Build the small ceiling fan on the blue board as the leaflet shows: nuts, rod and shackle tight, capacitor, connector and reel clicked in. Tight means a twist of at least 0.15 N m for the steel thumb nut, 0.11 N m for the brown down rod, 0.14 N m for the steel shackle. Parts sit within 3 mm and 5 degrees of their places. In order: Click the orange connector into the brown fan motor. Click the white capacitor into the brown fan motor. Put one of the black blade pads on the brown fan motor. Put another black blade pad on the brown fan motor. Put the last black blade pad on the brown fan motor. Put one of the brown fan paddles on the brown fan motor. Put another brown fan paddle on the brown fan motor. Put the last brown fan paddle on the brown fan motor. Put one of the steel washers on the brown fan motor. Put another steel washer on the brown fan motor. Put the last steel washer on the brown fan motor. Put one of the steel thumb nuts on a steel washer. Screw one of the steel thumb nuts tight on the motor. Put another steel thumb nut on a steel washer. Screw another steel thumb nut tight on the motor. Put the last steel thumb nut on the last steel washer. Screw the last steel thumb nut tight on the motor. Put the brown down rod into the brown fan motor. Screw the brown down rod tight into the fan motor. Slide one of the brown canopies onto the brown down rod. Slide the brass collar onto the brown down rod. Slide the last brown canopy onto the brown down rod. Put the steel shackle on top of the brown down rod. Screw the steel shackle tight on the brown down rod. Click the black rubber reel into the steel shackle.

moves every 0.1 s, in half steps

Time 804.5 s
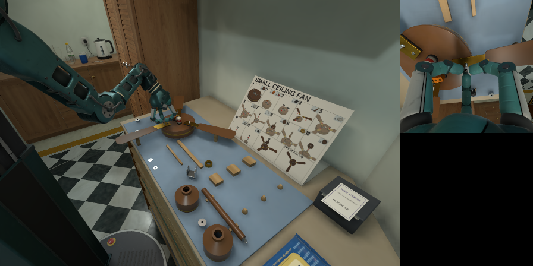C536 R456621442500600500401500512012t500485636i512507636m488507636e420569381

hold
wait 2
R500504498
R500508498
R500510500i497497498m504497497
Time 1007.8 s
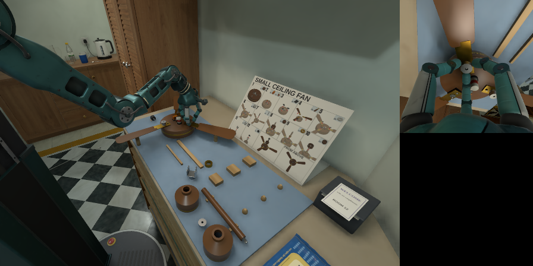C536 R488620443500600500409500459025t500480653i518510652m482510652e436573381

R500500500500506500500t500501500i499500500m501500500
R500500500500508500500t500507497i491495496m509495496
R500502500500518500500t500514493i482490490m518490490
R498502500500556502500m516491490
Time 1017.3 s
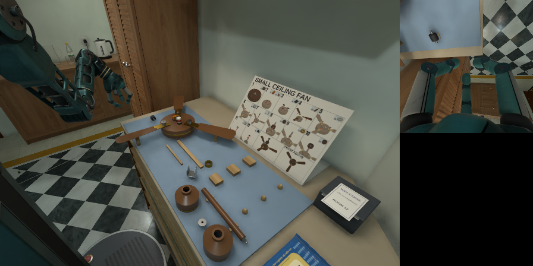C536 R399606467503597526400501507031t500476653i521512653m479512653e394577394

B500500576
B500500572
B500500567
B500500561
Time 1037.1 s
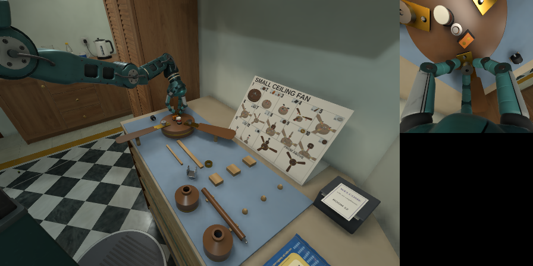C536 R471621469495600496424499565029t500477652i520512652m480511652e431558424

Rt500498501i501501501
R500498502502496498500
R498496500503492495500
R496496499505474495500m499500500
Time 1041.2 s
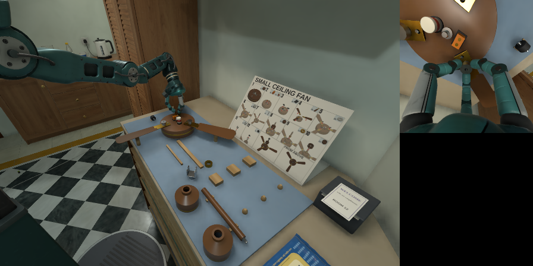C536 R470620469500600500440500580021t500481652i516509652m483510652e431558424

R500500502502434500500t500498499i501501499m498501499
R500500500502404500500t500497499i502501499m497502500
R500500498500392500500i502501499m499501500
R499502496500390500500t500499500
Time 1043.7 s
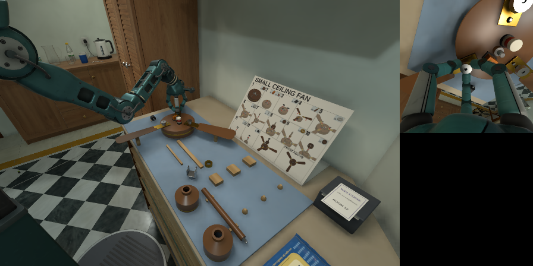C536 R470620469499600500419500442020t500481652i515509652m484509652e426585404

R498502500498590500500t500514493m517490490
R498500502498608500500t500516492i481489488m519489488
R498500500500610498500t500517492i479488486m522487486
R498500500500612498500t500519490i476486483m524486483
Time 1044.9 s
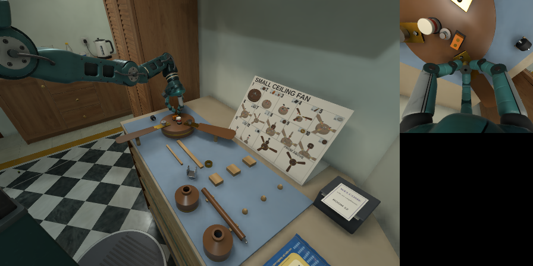C536 R470620469500600500443500582018t500482651i514508651m485509651e431556425

Ri482490489
Ri482491489
hold
R502498500
hold
Ri482491489
Ri481491489
Ri481491489
Rt500511495i486493493m515492492
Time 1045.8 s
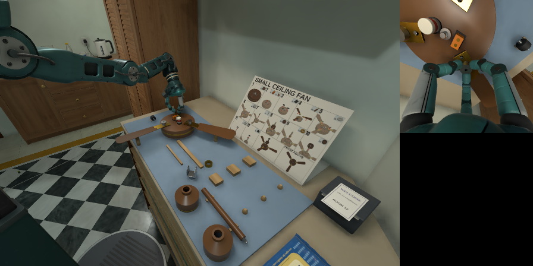C536 R470620469500600500443500582018t500482651i514508651m485509651e431556425

R500496500500498500500t500504499i495498498m505497498
R500496500500496500500t500499500i501500500m499500500
R500496500500492500500
R500498500500482500500t500499499i501501499m499501499
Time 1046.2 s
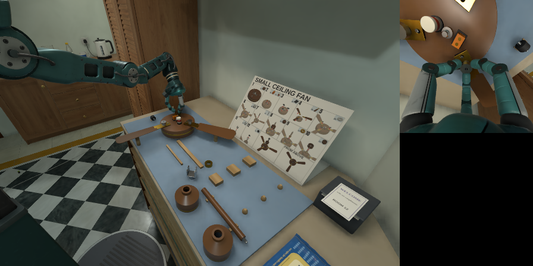C536 R470619469500600500439500579022t500480652i516509652m483510652e431557424

R500500500500448500500t500498499i501501499m498501499
R500500500500412500500t500498500m498501500
R498500498500394500500t500498500i501501499
R498500498500390500500t500499500i501500500
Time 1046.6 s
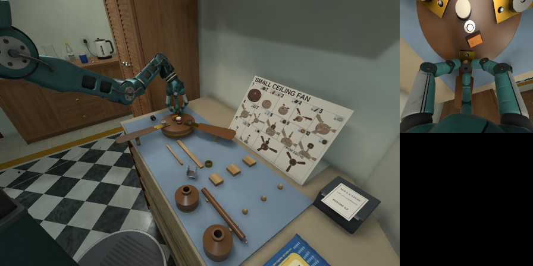C536 R470619470500600500404500527026t500478651i518510651m481511651e426572417

R500500498500388500500t500501500
R500500498500388500500t500500501i502501500m499501500
R500502498502388500500t500499501i502501501
R502502500502394500500t500498501i503501501m498501501
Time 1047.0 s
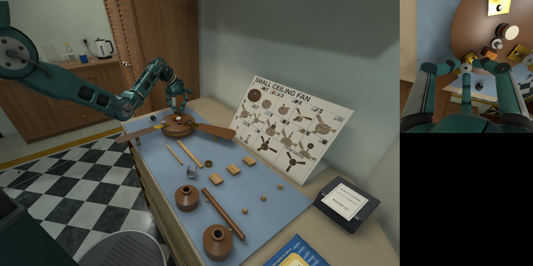C536 R470620470500600500415500448028t500477652i519511651m480511651e425583407

R504500499502430500500t500498500
hold
R500500498500496500500t500499500m499501500
hold
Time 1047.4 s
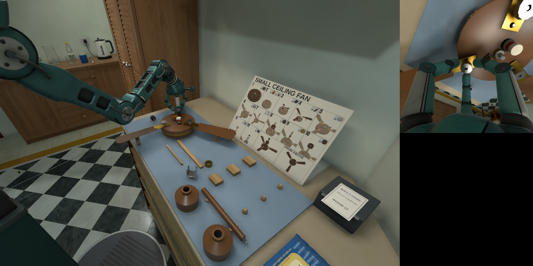C536 R470619469500600500428500431031t500476652i520512652m479512652e426585404

Rt500501500i499499500m502499500
R500500500500502500500t500504500i497498500m504498500
R500500500500504500500
R500500500500506500500t500504500i497498500m504498500
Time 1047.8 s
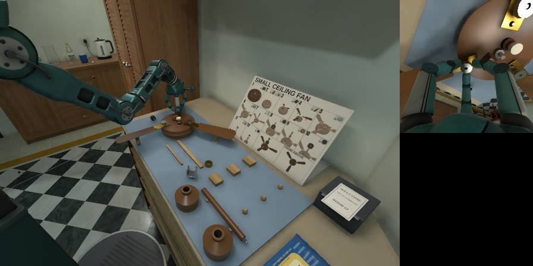C536 R470619469500600500427500432026t500479652i518511652m482511652e426585404

R500500500500506500500t500504500i497498500m504498500
R500500500500508500500t500499500i497498500
R500502500500516500500t500505498i494496497m506496497
R500502498498550502500t500514493i483490490m517490490
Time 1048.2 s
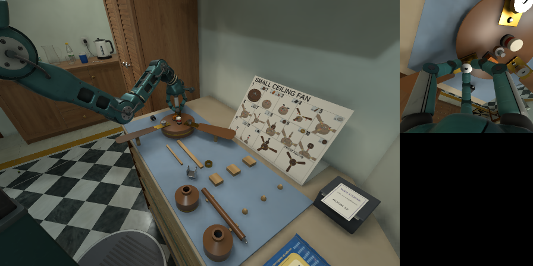C536 R470620469500600500420500441020t500480652i516509652m485509652e426585404

R500502500498586502500t500523488i474485482m526485482
R498502500500606500500t500523487i474485481m527484480
R498500500500610498500i475485482
R498500500498612498500t500521488
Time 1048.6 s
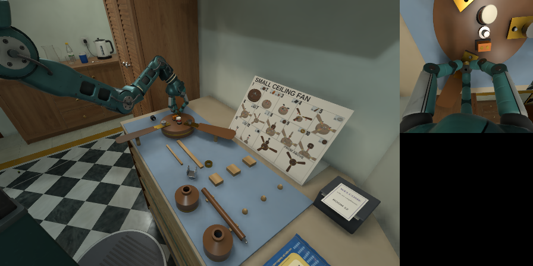C536 R470620469499600501401499513017t500483651i514508651m485509651e425578412

R498500502498612500500
R498500502498602500500m527484480
R498500502498594500500
R498500502500574500500
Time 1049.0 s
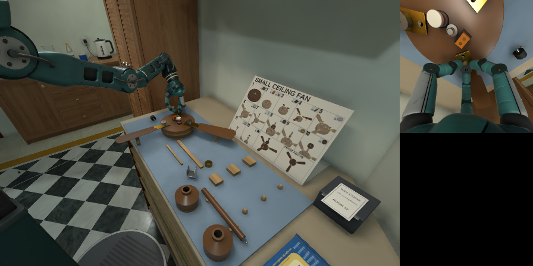C536 R470620469500600500435500576017t500483651i514508651m485509651e429562422

R498498500500538500500
hold
hold
R500498500t500517491i480488487m522487485
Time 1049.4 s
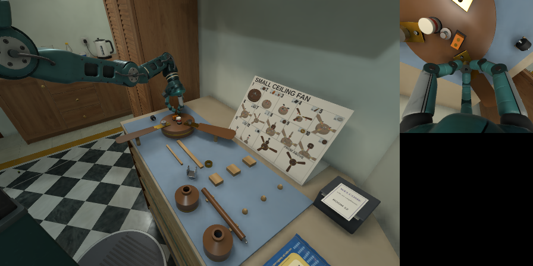C536 R470620469500600500443500582017t500483651i514508651m485509651e431557425

R500498500500496500500t500507497i492495496m509494495
R500498500500490500500t500499500i501500500m500500501
R500498500500480500500t500499500m499500500
R500498500500448500500t500499500i501501500m499501500
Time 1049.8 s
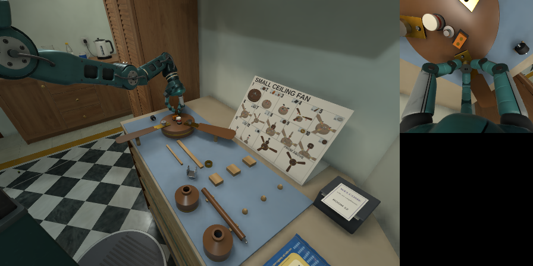C536 R470620470500600500433500574022t500480652i516509651m483510652e430559424

R500500500500414500500t500499499i501501499m499501499
R498500498500396500500t500498499i502501499m498501499
R500500498500390500500
R500500498500388500500t500499500
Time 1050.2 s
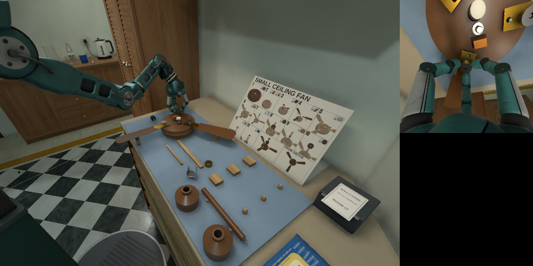C536 R470619470499600500402499518026t500478651i518510650m482510651e425576414

R502500498500388500500
R502500498502388500500i501500501m499501501
R502500500502394500500t500499501i502501501m498501501
R500500500502430498500t500498501i502501501m498501501
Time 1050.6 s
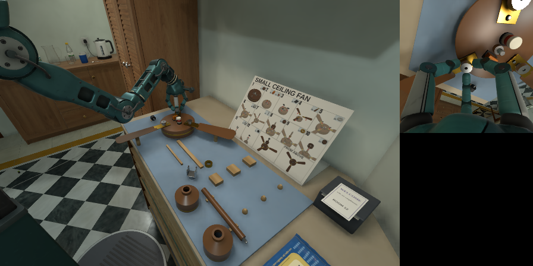C536 R470619470500600500424500435028t500477651i519511651m480511652e426584405

R500500500500472500500t500498501i502501501
Ri502501501
hold
Rm499501500
hold
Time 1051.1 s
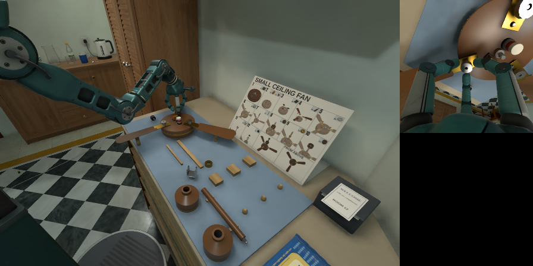C536 R470619469500600500428500431032t500476652i521512652m479512652e426585404

hold
R500502498
hold
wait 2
R500500500500502500500t500504500i496498500m504498500
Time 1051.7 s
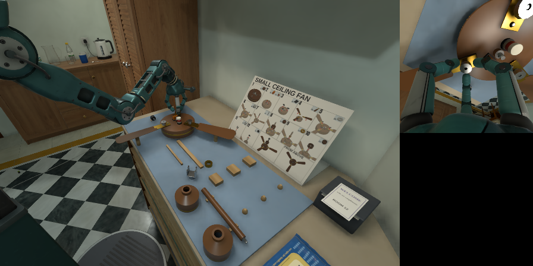C536 R470620469500600500428500431032t500476652i521512652m479512652e426585404

R500500500500504500500
R500500500500504500500t500504500i496498500m504498500
R500500500500506500500t500504500i496498500m504498500
R500500500500510500500t500499500i496498500m504498500
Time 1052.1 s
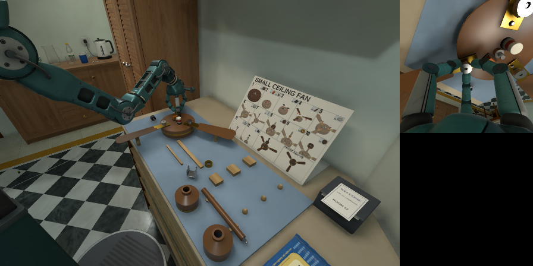C536 R470620469500600500426500433024t500479652i517510652m482510652e426585404

R500500500500518500500t500506497i493496496m507496496
R498502498500552500500t500515492i482490489m518490489
R500502500500590500500t500523488i474485481m526485481
R498500500500608500500t500523488m526485481
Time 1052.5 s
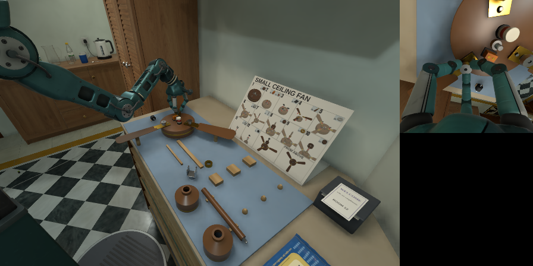C536 R470620469499600500406499465018t500482651i514508651m485509651e425583407

R498500500498610498500
R498500502498612498500m526484481
R498500502498610500500
R500500500500602500500
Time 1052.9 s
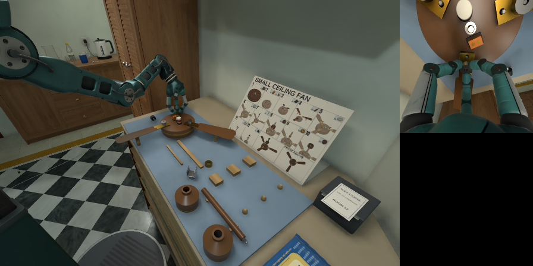C536 R470620469500600500406500535017t500482651i514508651m485509651e427571418

R500500502500594500500
R500498502498570500500
R500498500498536500500
hold
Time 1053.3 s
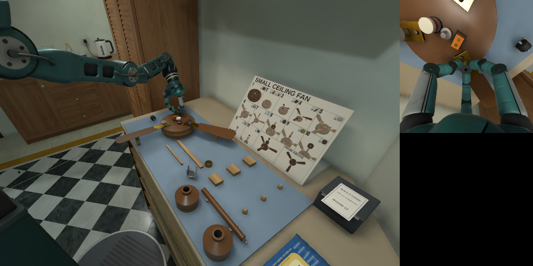C536 R470620469500600500443500582017t500483651i514508651m485509651e431556425

hold
hold
hold
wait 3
R500496500500498500500t500511495i487492493m514491492
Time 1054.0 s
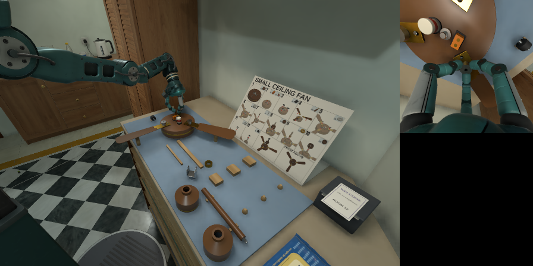C536 R470620469500600500443500582017t500483651i514508651m485509651e431556425

R500496500500496500500t500501500i499500500m501500500
R500496500500492500500t500499500i501500500m499500500
R500498500500482500500t500499500i501501500m499501500
R500498500500448500500t500499499i501501499m499501499
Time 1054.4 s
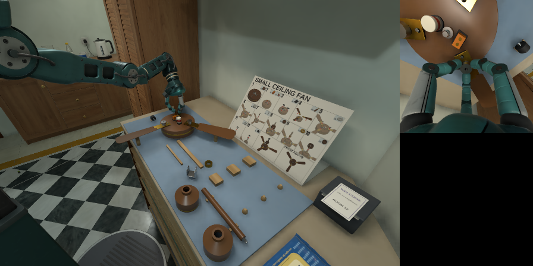C536 R470620469500600500437500578022t500480652i516509652m483510652e430559424

R500500500500412502500t500498499i501501499m498501499
R498502498500394500500t500498499
R500500498500390500500t500499500
R500500498500388500500
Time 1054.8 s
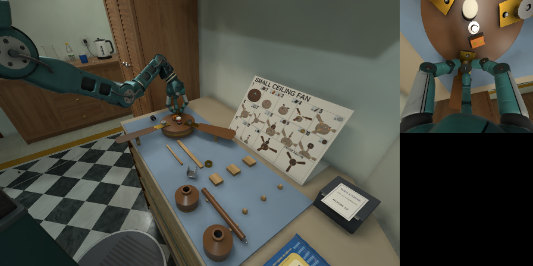C536 R470620470499600500402499517026t500478651i517510651m481511651e425575414

R502500498502388500500i501501500
R502502498502388500500t500499501i503501501m499501501
R502500498500394500500t500498501i503502501m498501501
R500500500502430500500t500498501i503502501m498501501
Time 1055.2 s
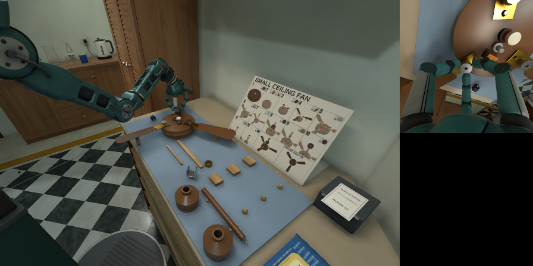C536 R470620469500600499420499440029t500477652i519511651m480511652e426584405

R500500500502472500500i502501501
Rt500499500
Rt500499500
hold
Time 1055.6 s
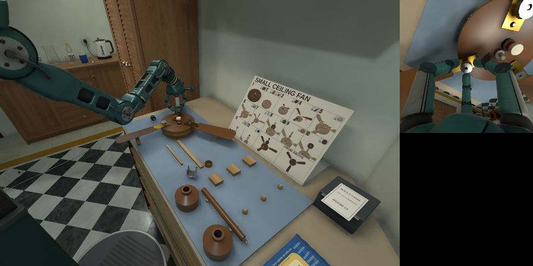C536 R470620469500600500428500431032t500475652i521512652m479512652e426585404

hold
hold
R500502498
hold
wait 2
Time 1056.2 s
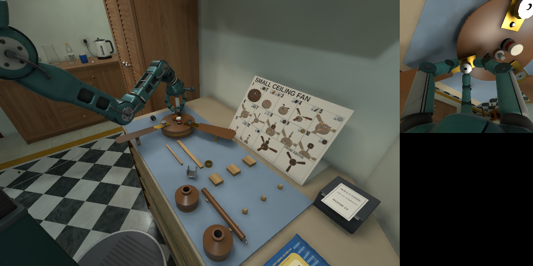C536 R470620469500600500428500431032t500475652i521512652m479512652e426585404

R500500500500502500500t500505500i496498500m503498500
R500500500500504500500
R500500500500504500500t500505500i496498500m503498500
R500500500500506500500t500499500i496498500m503498500
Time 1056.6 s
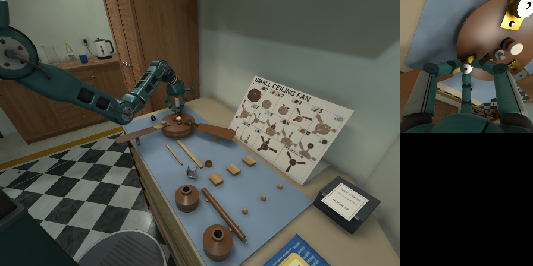C536 R470620469500600500426500432025t500479653i518510652m482510652e426585404

R500500500500510500500t500499500i496498500m503498501
R500502500500518500500t500501500i499500500m499500500
R500502500498552500500t500511496i489494494m510494494
R498502500498590500500t500519491i479488487m521488487
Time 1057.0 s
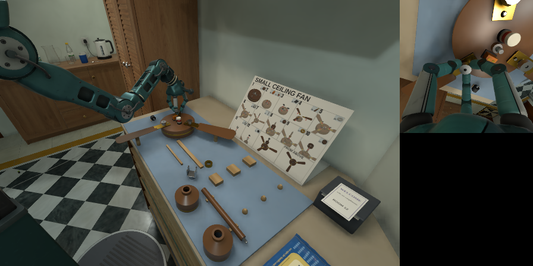C536 R470620469499600500414499448020t500480652i515508652m484509652e425584405

R498500502500608500500t500519491i480488487m521488487
R498498502500610498500t500519490i478488485m523487485
R498498502500610498500t500521489i476486483m526485483
R500498502500610500500t500521488i475486482m527485481
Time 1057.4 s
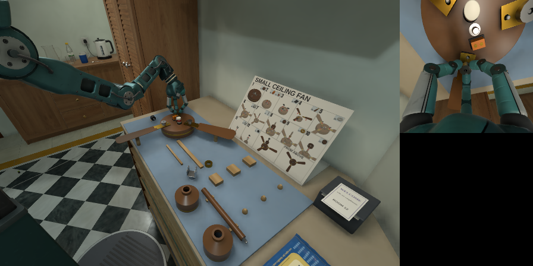C536 R470621469500600501406500535017t500482652i513508651m484509651e425575415

R500498502498604500500
R502498502498594500500i476486483
R502498502500570500500i475486482
R502498500500534500500
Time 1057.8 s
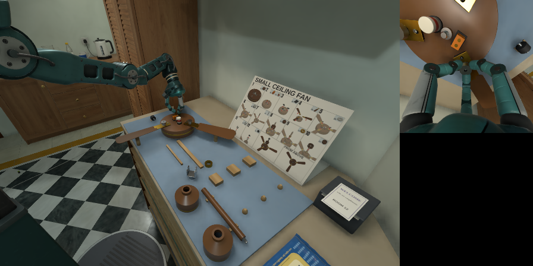C536 R470621469500600500442500581017t500483651i513508651m484509651e431559424

hold
hold
R502496500t500516492i480489487m522488487
R502496500500496500500t500506497i493496496m508496496
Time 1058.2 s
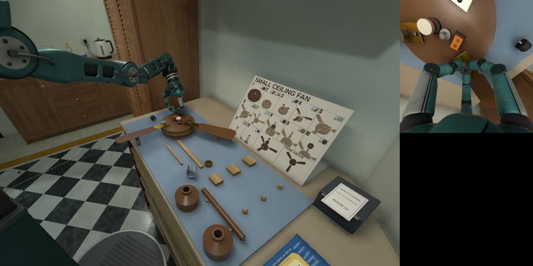C536 R470620469500600500442500582017t500483651i513508651m484509651e431557424

R502496500500490500500t500499500i501500500m499500500
R502496500500480500500t500499500
R502496500500448502500t500499500i501501500m499501500
R500498500500414502500t500498500m499501500
